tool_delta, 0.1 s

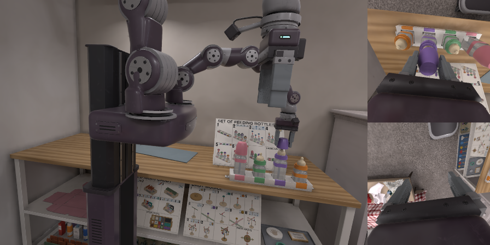R 176 15 404, 0 100 0, 18 0 98, 94. L 495 243 932, 2 100 6, -96 0 29, 50. Base. Camera 455, 1 17 98, 100 -5 0

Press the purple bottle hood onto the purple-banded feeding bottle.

R499500500500500500500 L501498515500500500490 B500500500
